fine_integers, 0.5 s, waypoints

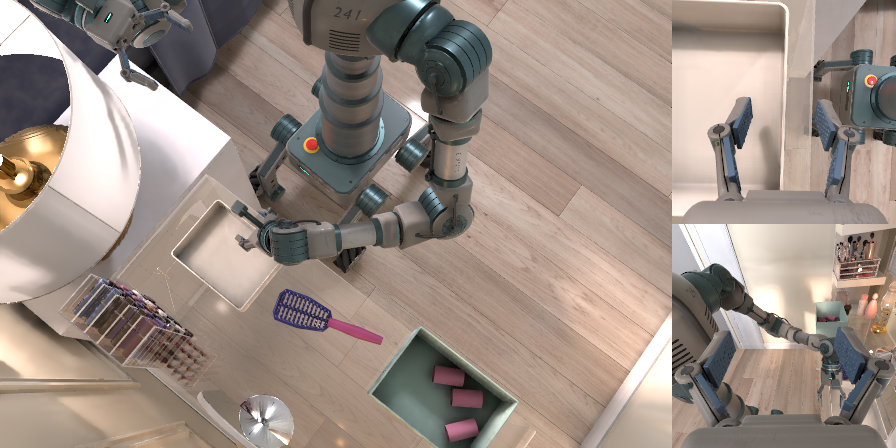R 339 -95 518, -20 98 -7, 98 19 -10, 96. L 419 71 45, 3 -56 -83, -100 -4 -1, 64. Camera 547 429 1531, -17 -15 -98, -65 76 0
33915,-9493,51769,-11629,-12826,-9537,9600,41920,7052,4538,19272,-18556,5902,6393

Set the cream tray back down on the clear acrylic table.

33892,-9495,51769,-11627,-12837,-9544,9600,41670,11539,13328,19279,-18574,5900,9585
